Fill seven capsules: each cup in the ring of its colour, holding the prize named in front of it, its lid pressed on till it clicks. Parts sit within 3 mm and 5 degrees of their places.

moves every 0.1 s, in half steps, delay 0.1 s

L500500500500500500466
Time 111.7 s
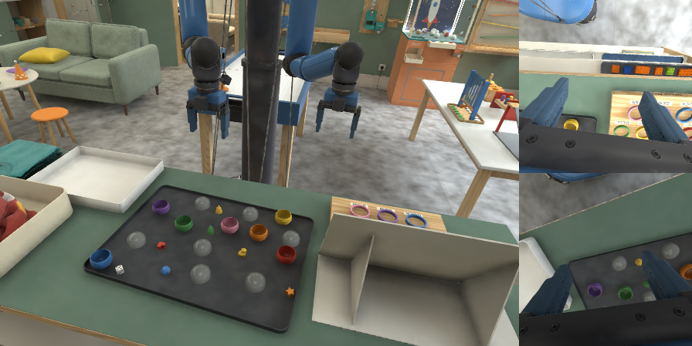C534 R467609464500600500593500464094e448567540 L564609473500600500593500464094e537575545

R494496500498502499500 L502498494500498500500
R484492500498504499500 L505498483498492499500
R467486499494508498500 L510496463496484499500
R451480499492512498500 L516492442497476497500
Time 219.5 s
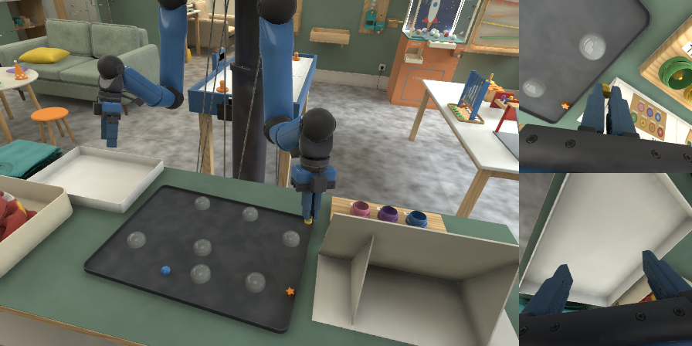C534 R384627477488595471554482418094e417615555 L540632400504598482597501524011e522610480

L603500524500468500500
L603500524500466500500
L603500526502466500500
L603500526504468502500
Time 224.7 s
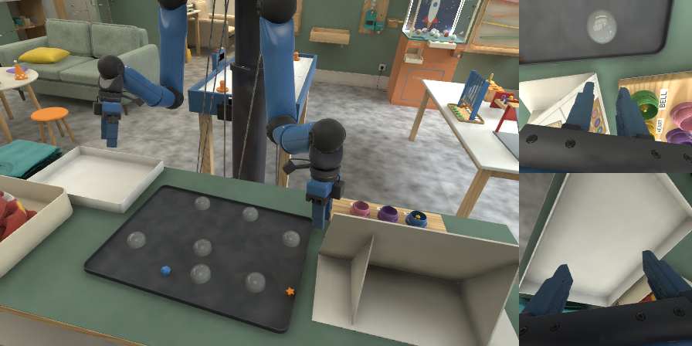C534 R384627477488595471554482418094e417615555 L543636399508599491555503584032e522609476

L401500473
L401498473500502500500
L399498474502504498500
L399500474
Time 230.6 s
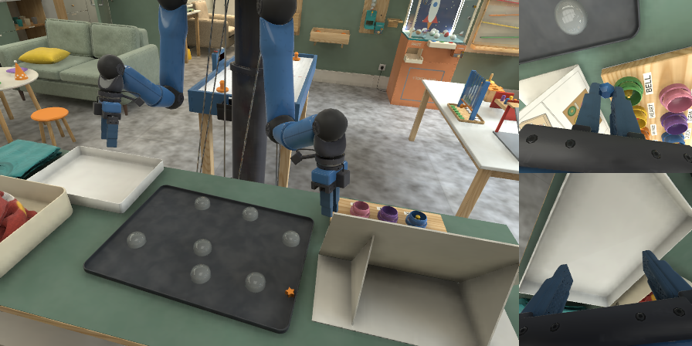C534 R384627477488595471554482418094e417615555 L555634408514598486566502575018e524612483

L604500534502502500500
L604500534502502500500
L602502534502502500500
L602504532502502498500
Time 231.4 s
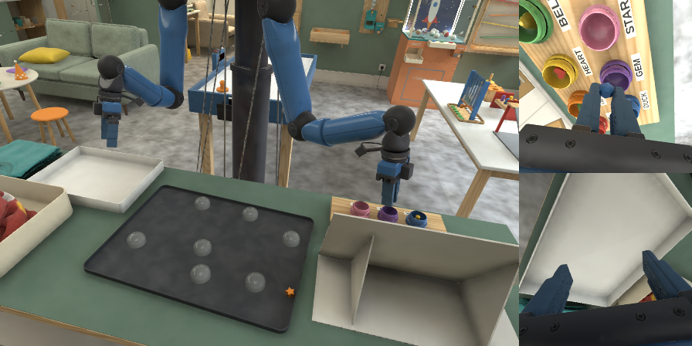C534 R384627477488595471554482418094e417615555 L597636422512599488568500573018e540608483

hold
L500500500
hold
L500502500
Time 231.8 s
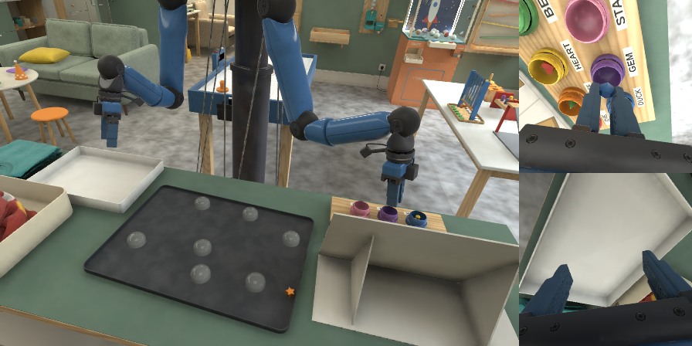C534 R384627477488595471554482418094e417615555 L600636423513598488568500573018e541608483

L500514500
L500526500
L500528502
L500522500500500500515
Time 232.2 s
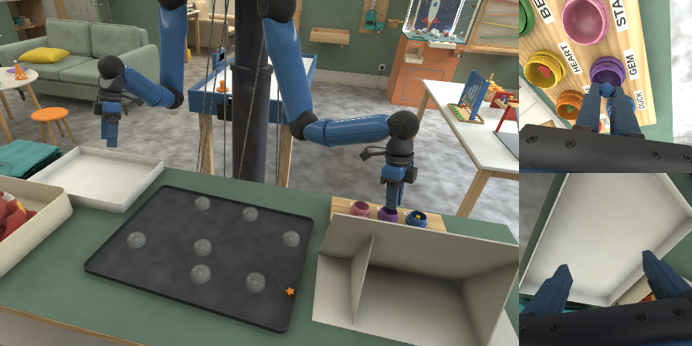C534 R384627477488595471554482418094e417615555 L600640423513599488568500573018e541608484

L500512500
hold
hold
hold
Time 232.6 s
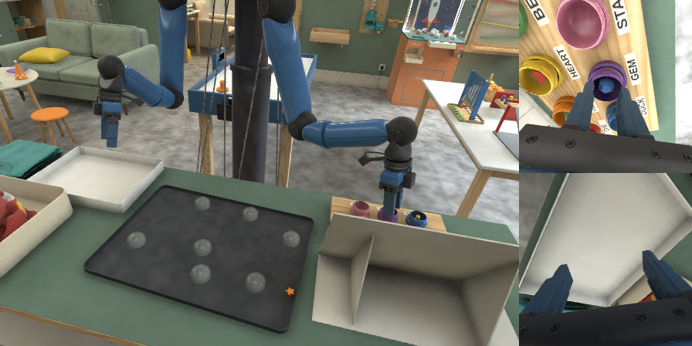C534 R384627477488595471554482418094e417615555 L600643423513599488568500573033e540608485

hold
hold
L490484499
L476470501
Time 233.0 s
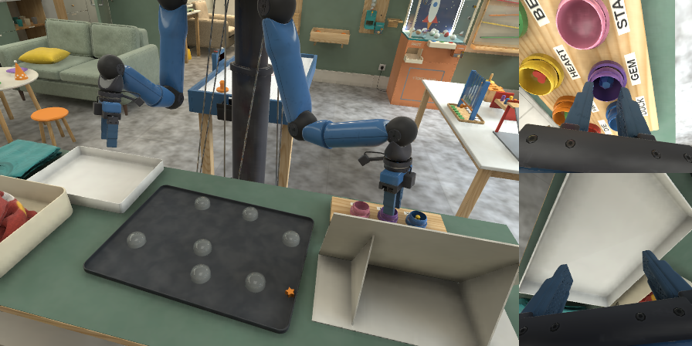C534 R384627477488595471554482418094e417615555 L600643423513599488568500573033e540608485

L448470497498498498500
L418478493496496496500
L402484489496494496500
L397490484496492496500
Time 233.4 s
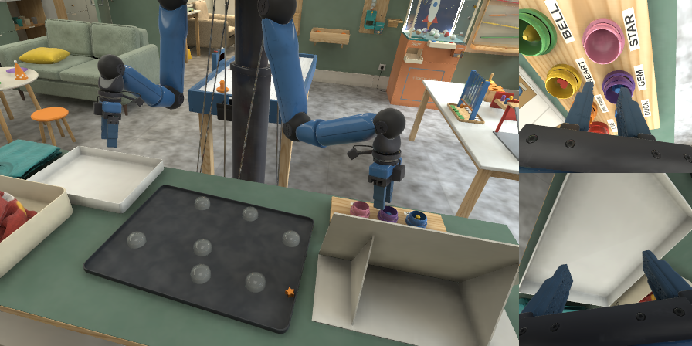C534 R384627477488595471554482418094e417615555 L589637422515598487567500574033e534611487

L397494476494492496500
L400496468494492496500
L404498459494490494500
L407500451494490494500
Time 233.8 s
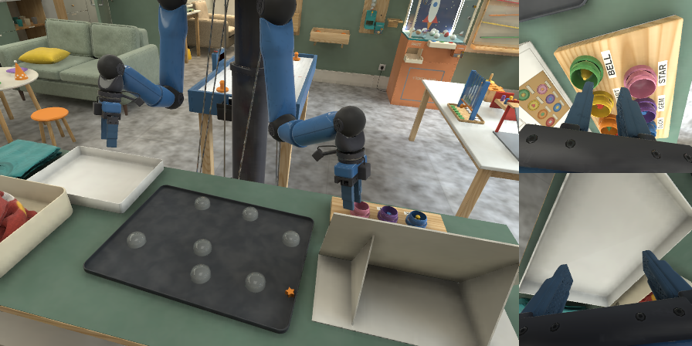C534 R384627477488595471554482418094e417615555 L567635417520597485562500578033e524613490

L411500443494492494500
L417500435494492494500
L424500428494490494500
L430500420494490494500
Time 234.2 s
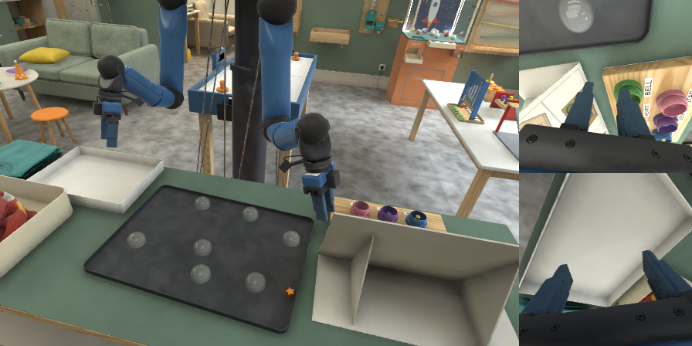C534 R384627477488595471554482418094e417615555 L547635404527595482556500583033e519613486

L439502414494490494500
L447504409494492494500
L453508405494492494500
L459512404496492494500
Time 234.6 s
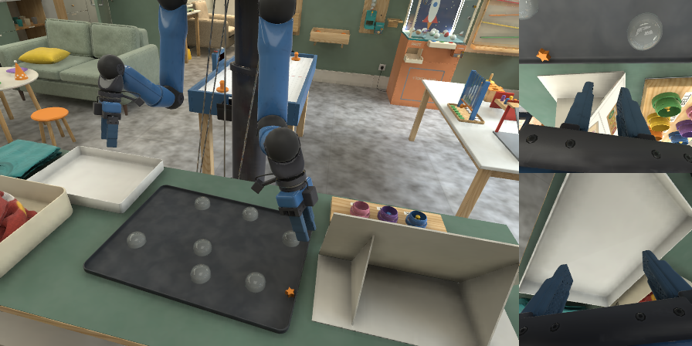C534 R384627477488595471554482418094e417615555 L534636385533592481550500587033e514607472

L467518406496494496500
L475524410496496496500
L485530437496496498500
L494528466496498498500
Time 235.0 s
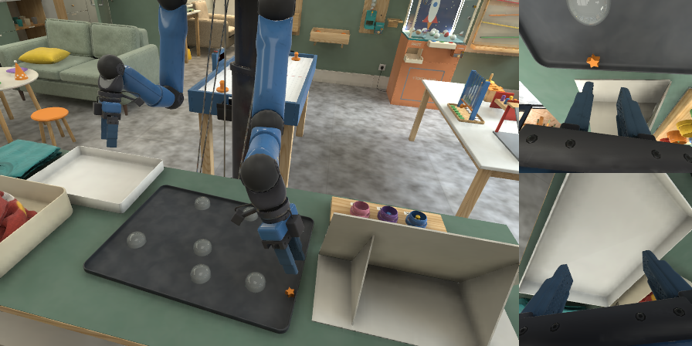C534 R384627477488595471554482418094e417615555 L526640365538590481545499589033e509596455

L501518486
hold
hold
hold
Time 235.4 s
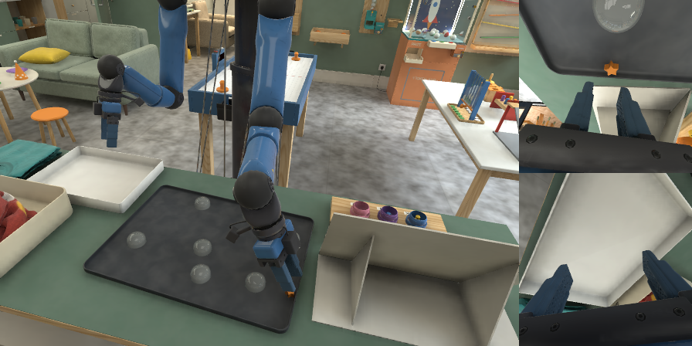C534 R384627477488595471554482418094e417615555 L525644360540590481544500590033e509593451

hold
hold
L502522504
L504542506
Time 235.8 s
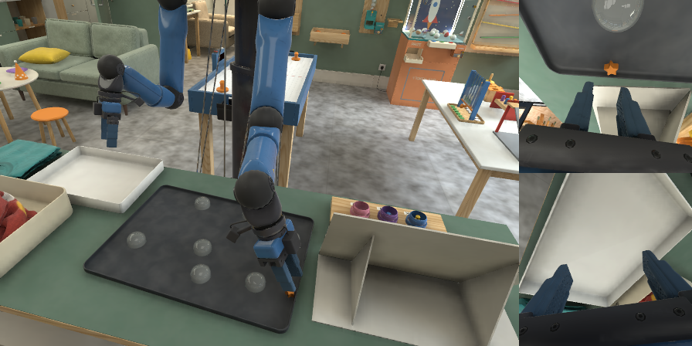C534 R384627477488595471554482418094e417615555 L525645360540590480544501590033e509593451

L504544504500502500500
L500534500
L500520500
hold
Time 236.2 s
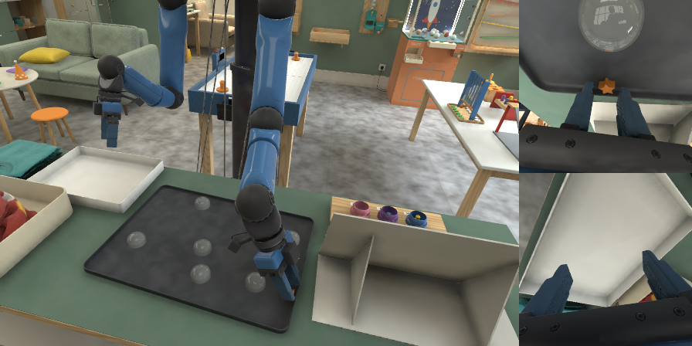C534 R384627477488595471554482418094e417615555 L526654361539590480545500589033e509594452

hold
L500500502500500500478
L500500500
hold
hold
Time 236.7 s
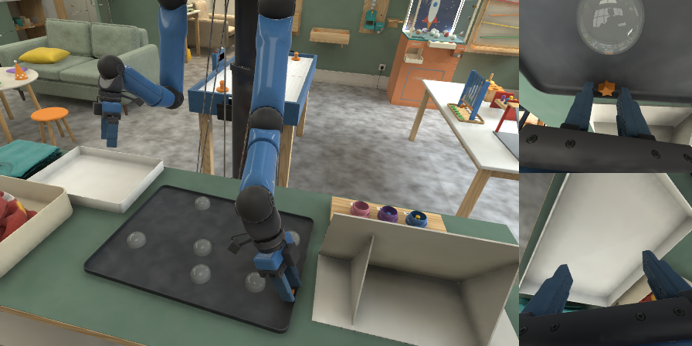C534 R384627477488595471554482418094e417615555 L526654361539590480545500589033e509594452

hold
hold
hold
hold
L500478504
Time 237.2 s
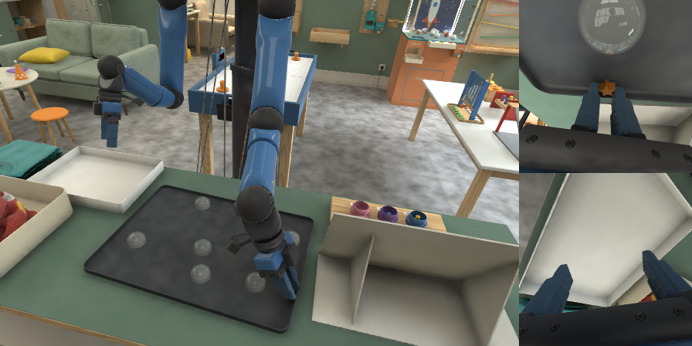C534 R384627477488595471554482418094e417615555 L526654361539590480545500589019e509594452

L502454508
L509436525500498500500
L515432547502494500500
L524440569502492500500
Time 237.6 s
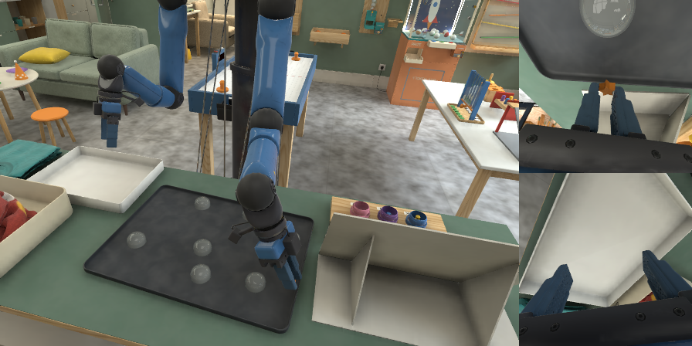C534 R384627477488595471554482418094e417615555 L526645363539590480544501590019e509596455

L533454584500492500500
L543470591500492500500
L549480593502492498500
L555488591502492498500
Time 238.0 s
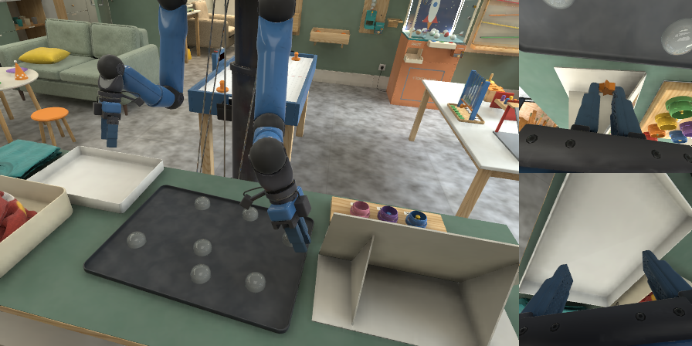C534 R384627477488595471554482418094e417615555 L533635380540590481540501592019e512605467

L559494589502490498500
L565498586502490500500
L570500582502490500500
L574502578502490498500
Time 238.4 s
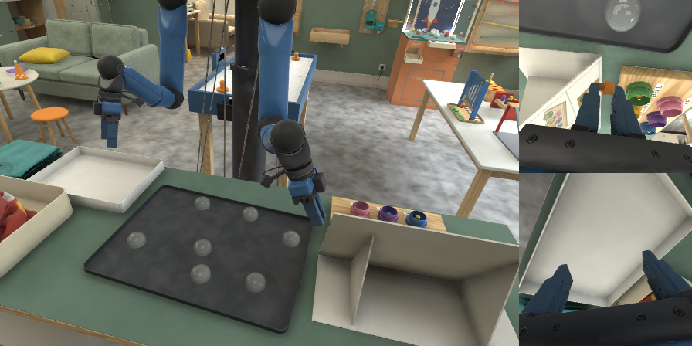C534 R384627477488595471554482418094e417615555 L545633399541590485534501594019e516611482

L578502572500492498500
L582502567500492500500
L585504563500492500500
L585506555500492498500
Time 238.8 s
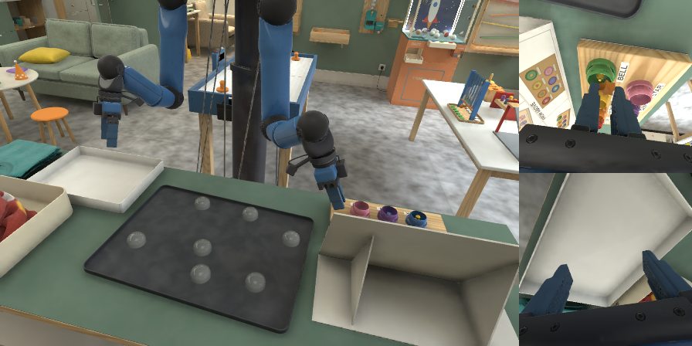C534 R384627477488595471554482418094e417615555 L562633416542590487528501596019e519614493

L581508549500494498500
L562510533502496498500
L543510520
L522506509500498500500
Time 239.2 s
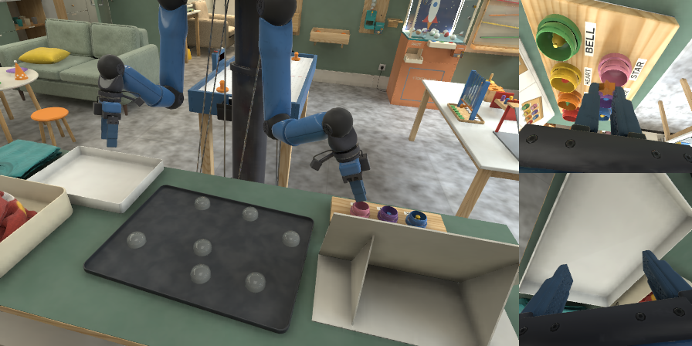C534 R384627477488595471554482418094e417615555 L579635426542590490523500597019e521615497

hold
hold
L498500500
L500502500
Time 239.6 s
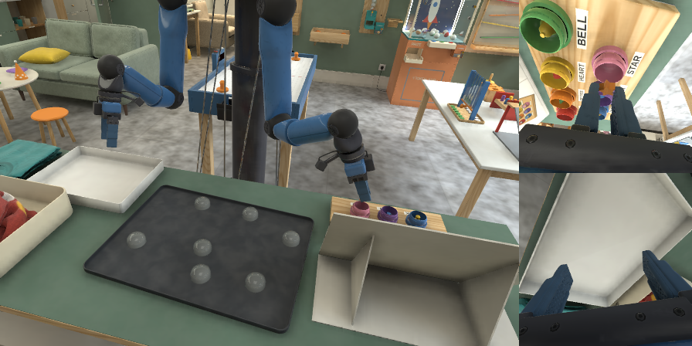C534 R384627477488595471554482418094e417615555 L582636427543590490523500597019e522615498

L500514500
L500524500
L500526500
L500522502500500500515
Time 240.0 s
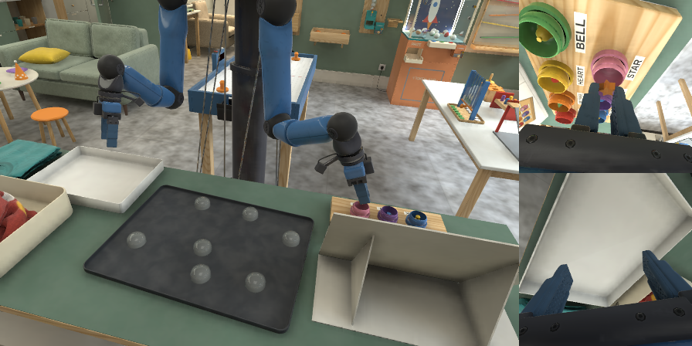C534 R384627477488595471554482418094e417615555 L582639427543590490523500597019e521615498

L500512502
hold
hold
hold
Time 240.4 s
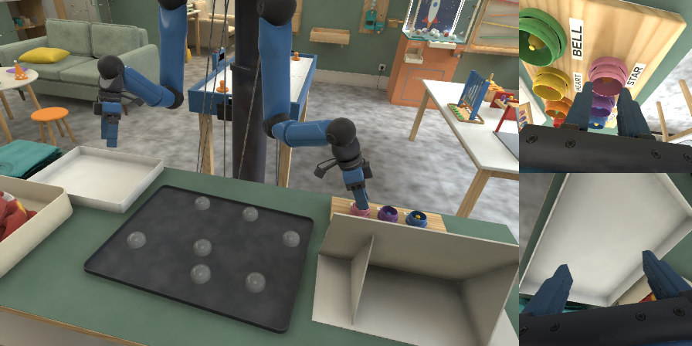C534 R384627477488595471554482418094e417615555 L582642428543590490523500597034e521616500

hold
L494482496500502500500
L482468491500504500500
L455466479502510504500
L428476468503518510526
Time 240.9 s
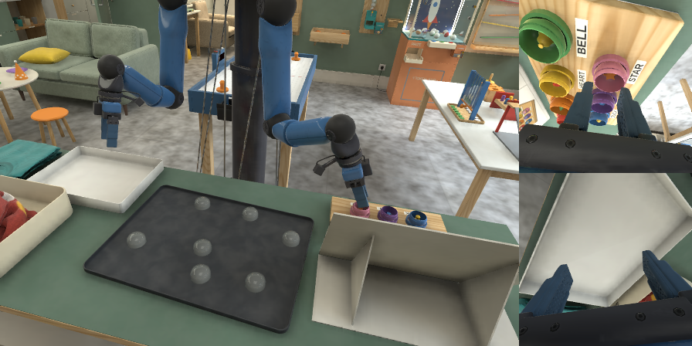C534 R384627477488595471554482418094e417615555 L580638427543590489524500597034e521615499

L410484461505524512500
L404492459505526514500
L402496457505528514500
L402500457507528514500
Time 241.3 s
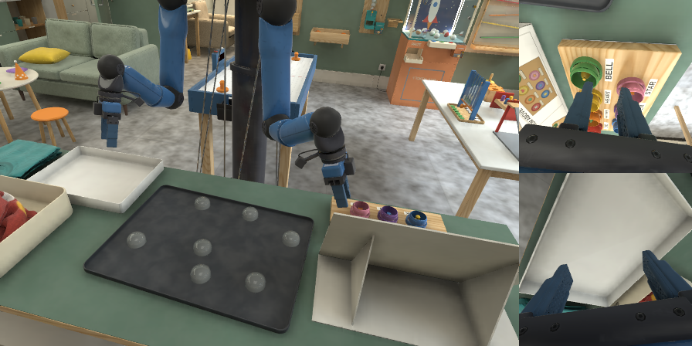C534 R384627477488595471554482418094e417615555 L562634418533593486539500592037e520615495

L402506457509528515500
L404514457509528515500
L414526459507526512500
L426534468507522510500
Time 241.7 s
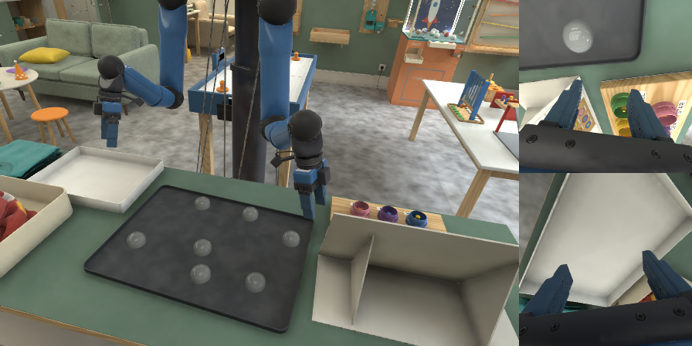C534 R384627477488595471554482418094e417615555 L541636409520597486558499581060e518613488

L451538479506516508500
L477536489502510506500
L492522498
L498506502500502502500
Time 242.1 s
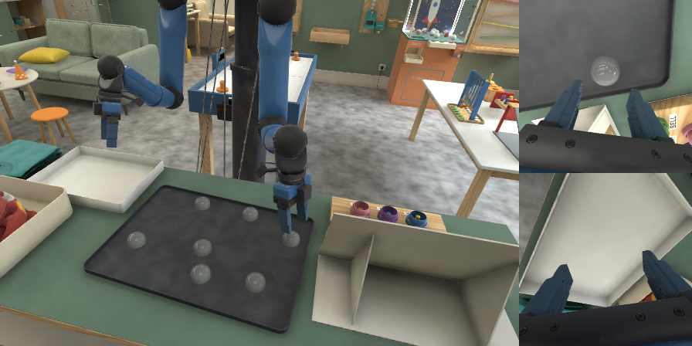C534 R384627477488595471554482418094e417615555 L529643403513598488568500574060e516613485

hold
hold
L500514500
L500528500
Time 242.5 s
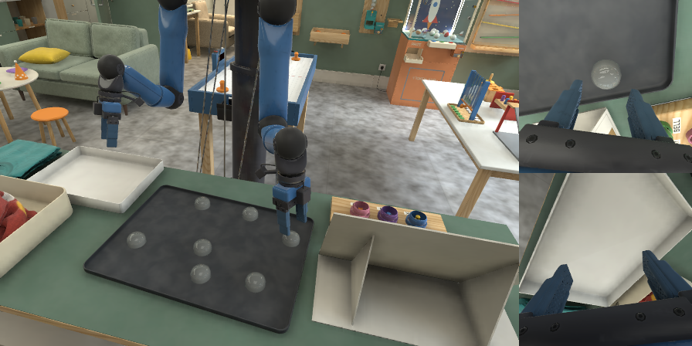C534 R384627477488595471554482418094e417615555 L529644404512598488568500573060e516613486

L500538500
L500542500
L500536500
L500524500
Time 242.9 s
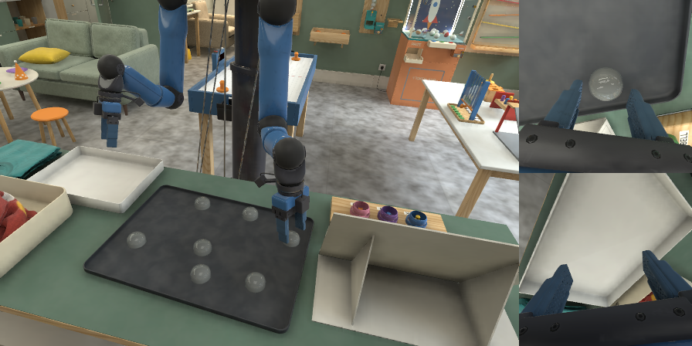C534 R384627477488595471554482418094e417615555 L529652404512599488568500573060e516613488

L500512500
hold
hold
L500500500500500500475
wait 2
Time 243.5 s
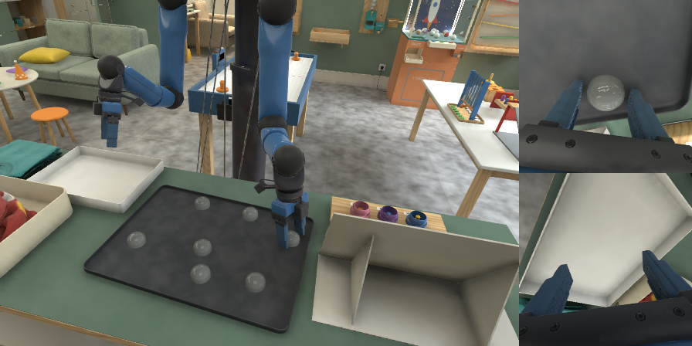C534 R384627477488595471554482418094e417615555 L529656403512599488568500573060e516614489

hold
hold
hold
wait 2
L502478502
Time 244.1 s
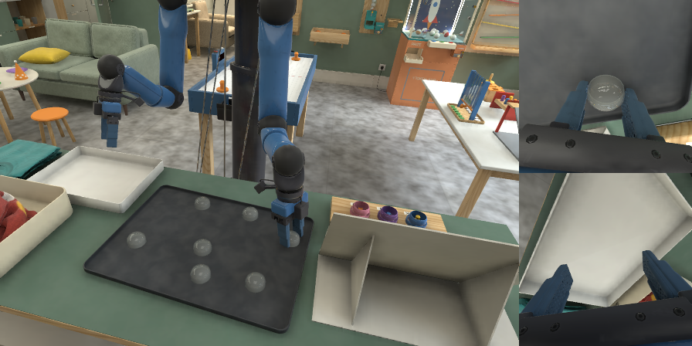C534 R384627477488595471554482418094e417615555 L529656403512599488568500573047e516614489

L506454500
L520436499
L536428498
L558432495
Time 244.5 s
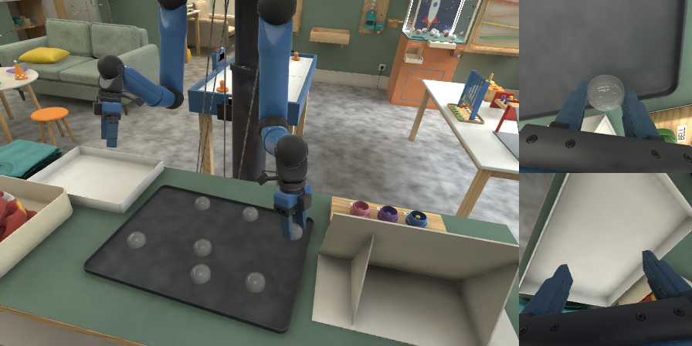C534 R384627477488595471554482418094e417615555 L531647403512598488568501573047e516613487

L579446492
L593462491
L599474491
L599482493500500498500
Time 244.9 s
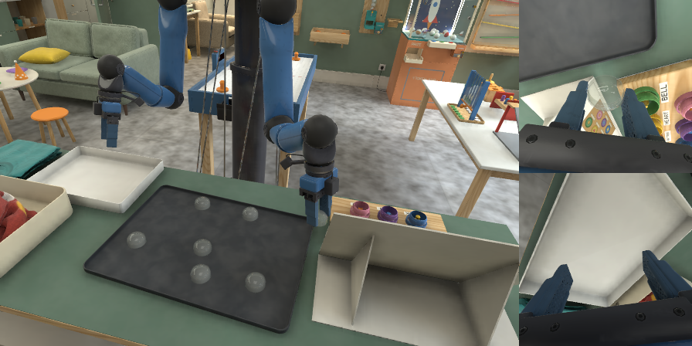C534 R384627477488595471554482418094e417615555 L547635402512599488568501573047e522610480

L599488493
L601494494
L601498492
L601500492
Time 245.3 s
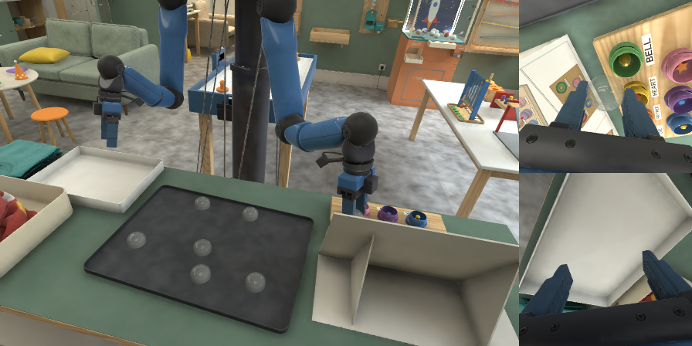C534 R384627477488595471554482418094e417615555 L569632401512599488569500573047e531607474

L601500492
L601498492
L601498492
L601500492
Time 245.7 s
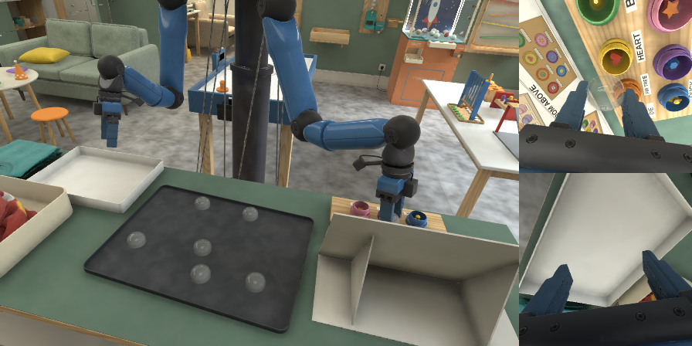C534 R384627477488595471554482418094e417615555 L591632399512599488568500573047e542601469

L599502491
L595504491
L589506493
L566510494
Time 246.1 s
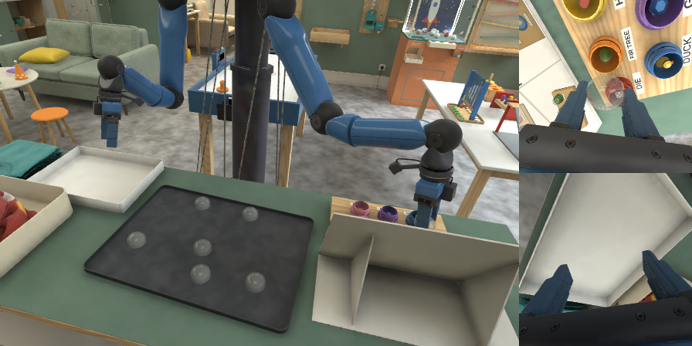C534 R384627477488595471554482418094e417615555 L613633397512599488568500573047e555591464

L540512496
L518506499
L504500498
hold
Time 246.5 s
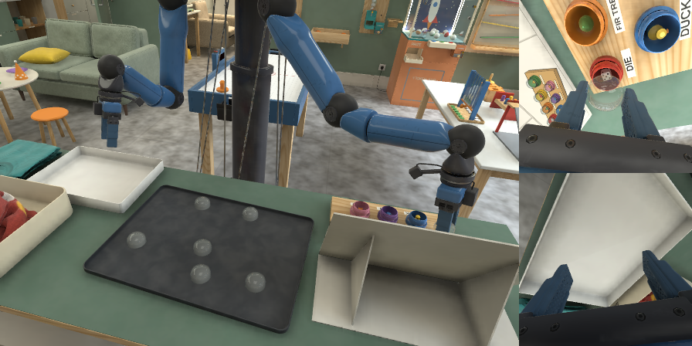C534 R384627477488595471554482418094e417615555 L624635397513598488568500573047e561585462

hold
L500516500
L500530500
L500532500
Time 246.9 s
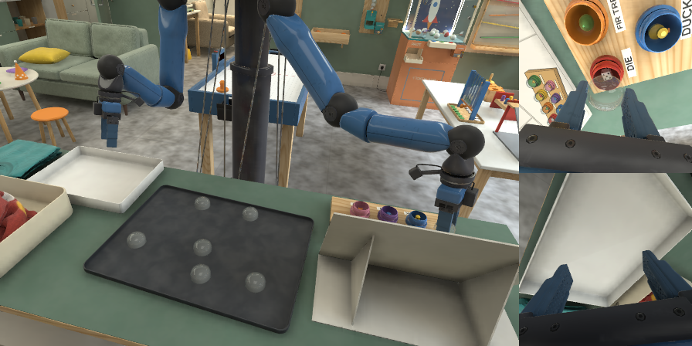C534 R384627477488595471554482418094e417615555 L623637396513598488568500573047e561585461

L500528500
L500524502
L500522502
L500520500
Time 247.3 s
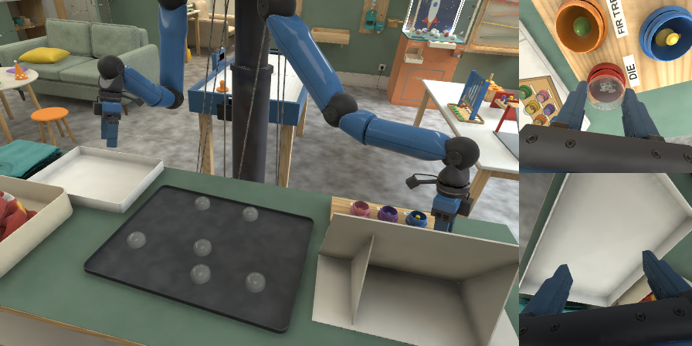C534 R384627477488595471554482418094e417615555 L624643396513598488568500573047e561585462

L500522500
hold
hold
hold
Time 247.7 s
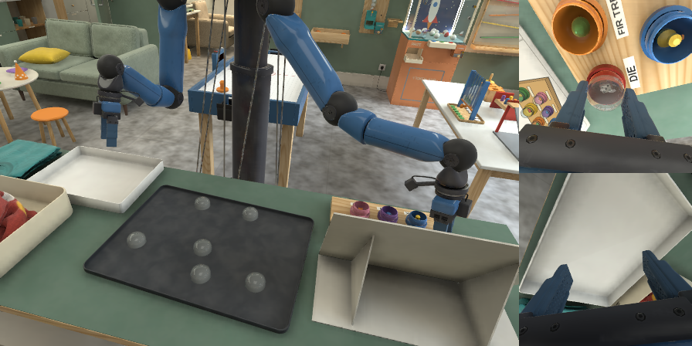C534 R383627477488595471554482418094e417615555 L624644396513598487568500573047e561585461

L498510502
L498502502502500502510
L498500500
hold
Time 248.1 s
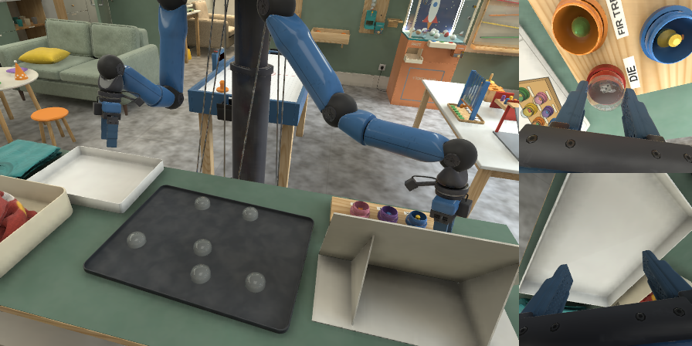C534 R384627477488595471554482418094e417615555 L624644396513598487568500573047e561585462

hold
L500496502
L500496502
hold
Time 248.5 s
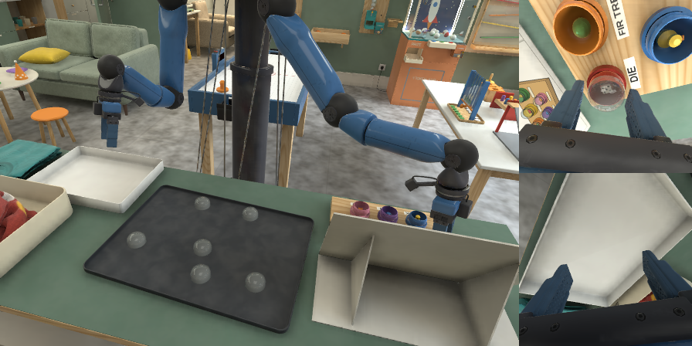C534 R384627477488595471554482418094e417615555 L623644396512599488568500573057e561585462

hold
L496478502
L484456505
L453452515
